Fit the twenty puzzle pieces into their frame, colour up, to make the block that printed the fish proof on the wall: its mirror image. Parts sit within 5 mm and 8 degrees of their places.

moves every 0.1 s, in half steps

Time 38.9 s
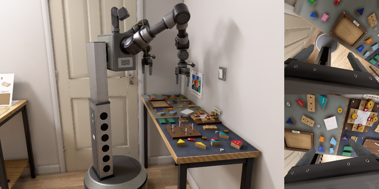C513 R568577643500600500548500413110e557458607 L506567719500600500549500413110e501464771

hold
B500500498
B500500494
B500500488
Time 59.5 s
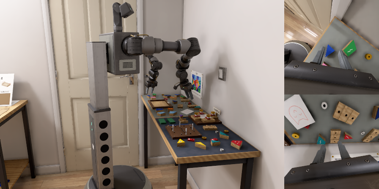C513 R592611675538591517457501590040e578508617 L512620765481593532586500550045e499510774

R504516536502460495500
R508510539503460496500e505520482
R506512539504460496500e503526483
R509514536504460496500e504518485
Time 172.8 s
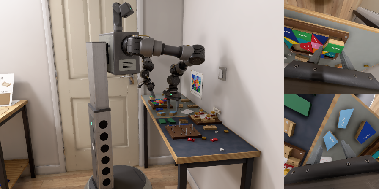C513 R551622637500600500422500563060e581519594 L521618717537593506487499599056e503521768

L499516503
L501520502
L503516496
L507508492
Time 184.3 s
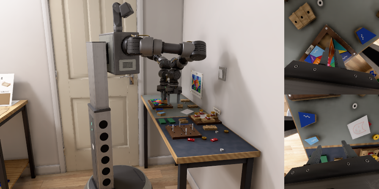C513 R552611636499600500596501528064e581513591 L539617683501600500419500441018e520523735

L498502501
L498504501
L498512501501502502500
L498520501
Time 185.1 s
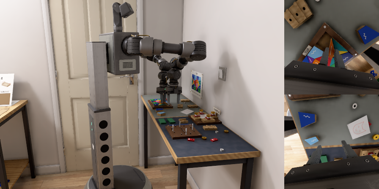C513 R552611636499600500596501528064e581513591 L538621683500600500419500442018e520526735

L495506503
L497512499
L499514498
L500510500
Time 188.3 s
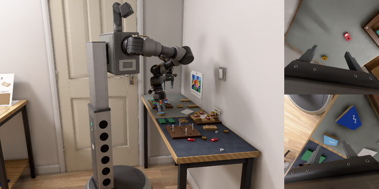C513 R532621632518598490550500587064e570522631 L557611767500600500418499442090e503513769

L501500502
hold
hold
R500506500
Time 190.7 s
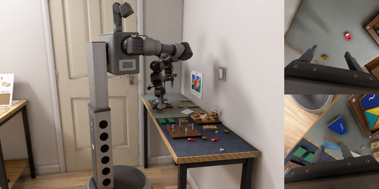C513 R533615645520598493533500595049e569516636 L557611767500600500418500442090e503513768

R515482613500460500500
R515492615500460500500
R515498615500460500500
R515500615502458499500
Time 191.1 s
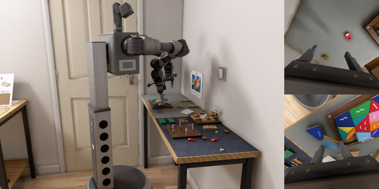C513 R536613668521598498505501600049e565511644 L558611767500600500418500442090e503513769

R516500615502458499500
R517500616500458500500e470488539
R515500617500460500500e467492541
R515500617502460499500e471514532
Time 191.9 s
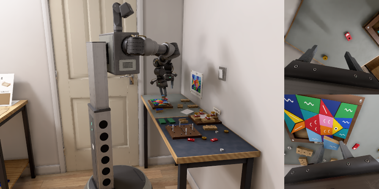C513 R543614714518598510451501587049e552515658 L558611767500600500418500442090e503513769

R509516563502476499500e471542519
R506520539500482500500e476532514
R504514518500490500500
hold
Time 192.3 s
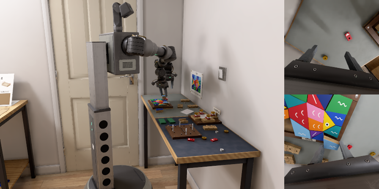C513 R544617722517598512442501581049e546522662 L558611767500600500418500442090e503513768

hold
R500500500
hold
hold
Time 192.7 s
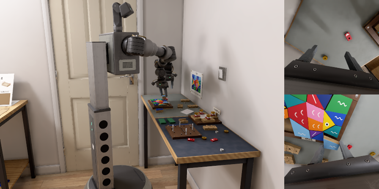C513 R544617722517598512442501581049e546522662 L558611767500600500418500442090e503513768

R499504498
R499508498
R499516498
R499520498502500499500
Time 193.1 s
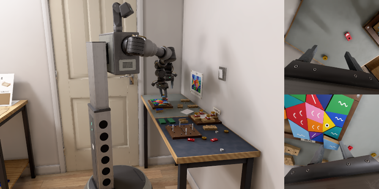C513 R544619722517598512442501581049e546523662 L558611767500600500418500442090e503513768

R497516495
R495508489
R493504490
R495504494
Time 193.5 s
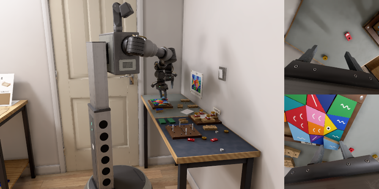C513 R543621720518598513442500581049e547525661 L558611767500600500418500442090e503513768

R496508497
R500510500
R501510502
hold
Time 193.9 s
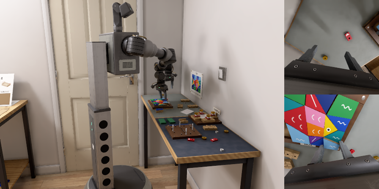C513 R543623720518598512442500581049e546526661 L558611767500600500418500442090e503513768

R501502502
R500500500500500500514
R500500500
hold
hold
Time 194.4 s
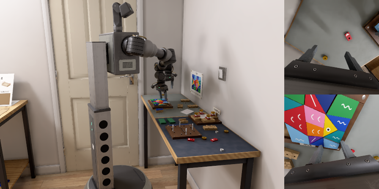C513 R543623721518598512442500581063e546526661 L558611767500600500418500442090e503513768

hold
hold
R499498498
R498484496
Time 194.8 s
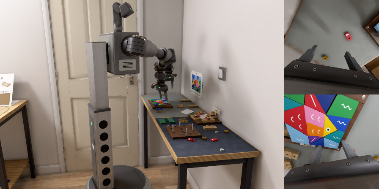C513 R543623721518598512442500581063e546526661 L558611767500600500418500442090e503513768

R497468490499502503500
R492456470497504504500
R486454444496506506500
R481460420496506506500
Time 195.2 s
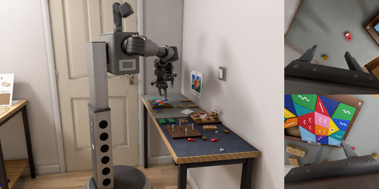C513 R541616715516598511444500583063e552521657 L557611767500600500418500442090e503513768

R475472405495508507500
R472482398495508507500e546480453
R471490396495508507500e540472458
R470496394495508507500e537478457
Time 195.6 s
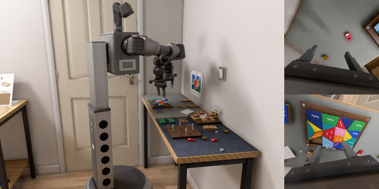C513 R536611695512599508448500585063e561517647 L558611767500600500418500442090e503513768

R470500394495508509500e532478460
R471504392494508510500e528482462
R472508393494508510500
R470516394494510510500
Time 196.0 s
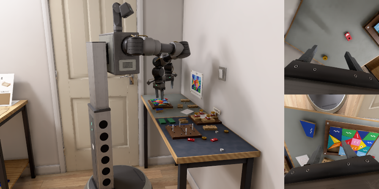C513 R530612674506600504453500588063e568514639 L557611767500600500418500442090e503513768

R472522398495508507500
R475530412496508506500
R481538429496506506500
R487540455496504506500
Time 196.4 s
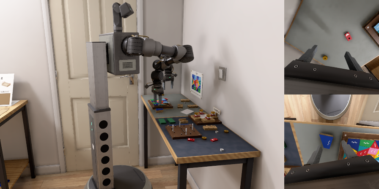C513 R525617657502600502458499591063e572521630 L558611767500600500418500442090e503513769

R493536477497502504500
R498520492498502501500
hold
R500500500
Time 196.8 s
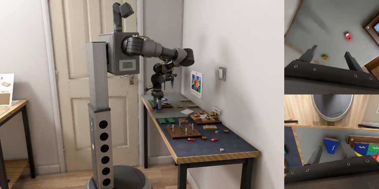C513 R524622653500600500459500591063e572526627 L558611767500600500418500442090e503513769

hold
hold
R500506500
R498510501
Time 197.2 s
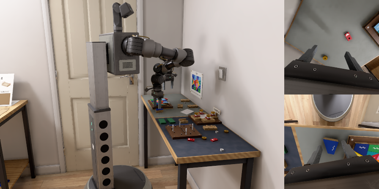C513 R524623653500600500459500591063e572526627 L558611767500600500418500442090e503513768

R498516501
R500518500
R499518498
R500514500
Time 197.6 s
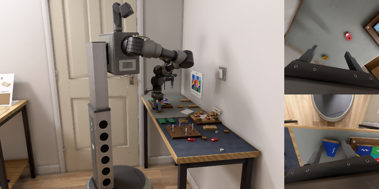C513 R524626653500600500459500591063e571529627 L558611767500600500418500442090e503513768

hold
R500502500
hold
R500500500500500500479
hold
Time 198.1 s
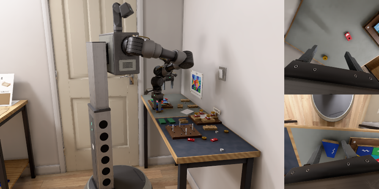C513 R524627654500600500459500591063e571530626 L558611767500600500418500442090e503513768

hold
hold
hold
hold
R500492500
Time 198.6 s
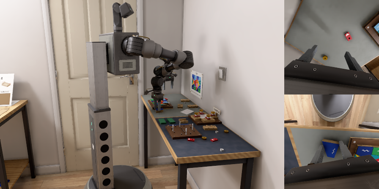C513 R524627654500600500459500591048e571530626 L558611767500600500418500442090e503513768

R500474500
R502464504500508500500
R505462511500520500500
R511468517500530500500e504464509
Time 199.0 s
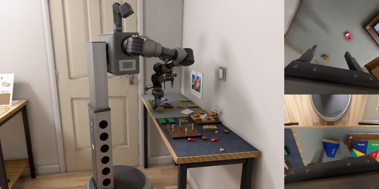C513 R525620655500600500467500595048e572525627 L557611767500600500418500442090e503513768

R517470525500534500500
R519474529500538500500
R520478532500540500500
R521484534500538500500
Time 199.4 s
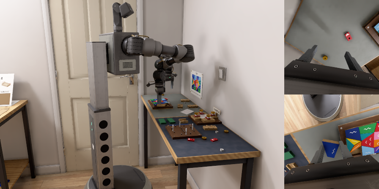C513 R529615661500600500494500600048e572519629 L558611767500600500418500442090e503513768

R523488538500538500500
R523492538500538500500
R525492537502538499500
R525494537502538499500
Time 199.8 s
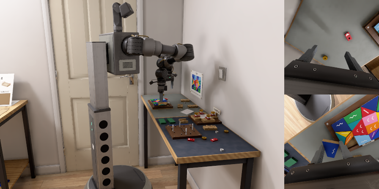C513 R534613669500600500521500598048e572518630 L558611767500600500418500442090e503513768

R523496538500538500500
R522498536500538500500
R523498538500538500500
R524498539502540499500
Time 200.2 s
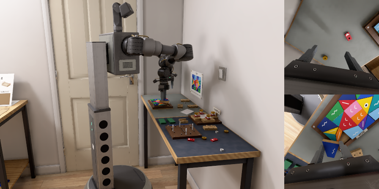C513 R539613676500600500546500589048e571518632 L558611767500600500418500442090e503513768

R523500538502540499500
R525502537500538500500
R525504537500538500500
R522508536500536500500
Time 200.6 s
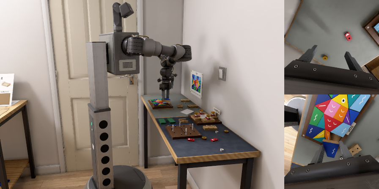C513 R544614684500600500569500573048e569519635 L558611767500600500418500442090e503513768

R519512529502534499500e490506516
R513512522502526499500e492508511
R509512513502520499500e495508507
R503512505500512500500e496510504
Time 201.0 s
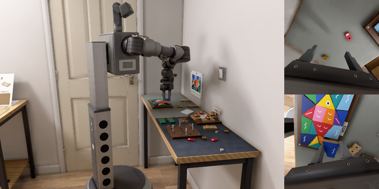C513 R546616688500600501580499560048e567521637 L558611767500600500418500442090e503513768

hold
hold
R500498500500500500500
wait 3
R502506499
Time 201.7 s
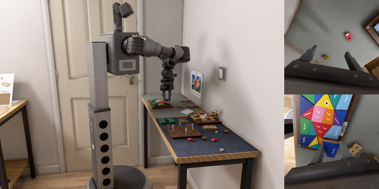C513 R546617688500600500581500559048e567522638 L558611767500600500418500442090e503513768

R501510497
R499518498
R499520498
R496516500
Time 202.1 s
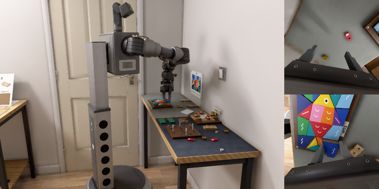C513 R546620688500600500581500559048e567524638 L558611767500600500418500442090e503513768

R492508502
R492504502
R494504501
R496508502
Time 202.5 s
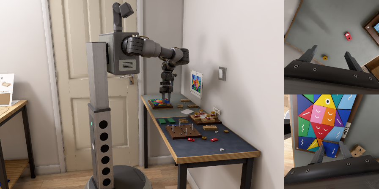C513 R545622688500600500581500559048e566525638 L557611767500600500418500442090e503513768

R498512501
R502512499
R502508499
R502504499
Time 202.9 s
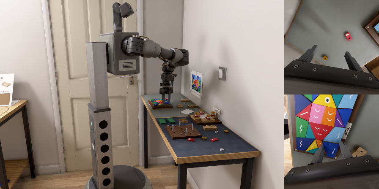C513 R545624688500600500581500559048e566527638 L558611767500600500418500442090e503513768

R501502497500500500514
hold
hold
R500500500
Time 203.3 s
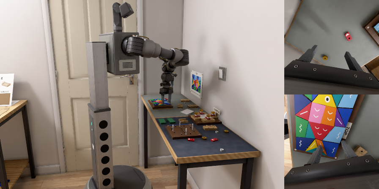C513 R545624688500600500581500559062e566527638 L558611767500600500418500442090e503513768

hold
hold
R500498500
R500484500
R500466500500500500528
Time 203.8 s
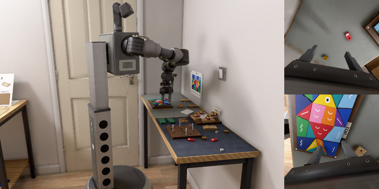C513 R545622688500600500581500559062e566526638 L558611767500600500418500442090e503513768

R502442499
R503426496e514446493
R509410491e517412494
R513404485e517402489
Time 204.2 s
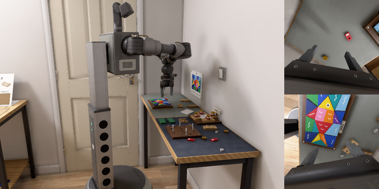C513 R546609687500600501581500559090e569515637 L558611767500600500418500442090e503513768

R522404476e515394477
R529408468e516406465
R544424454
R553442445
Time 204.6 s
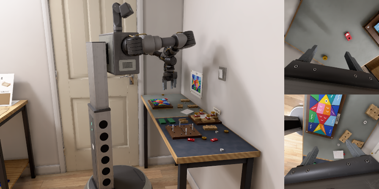C513 R552591681500600500581499559090e573496629 L557611767500600500418500442090e503513768

R558466440
R552486443
R542496455
R530498470
